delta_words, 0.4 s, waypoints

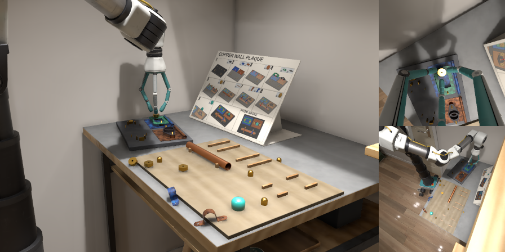R -130 347 1347, 0 100 0, 90 0 -44, 30, tips 0 -21 199, 19 11 200, -19 11 200. Base. Camera 406, 0 29 96, 100 1 0

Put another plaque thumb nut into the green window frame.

R right 3 up 13 near 75 ccw 24 open 5t500497501i502501500m498501500 B500500500
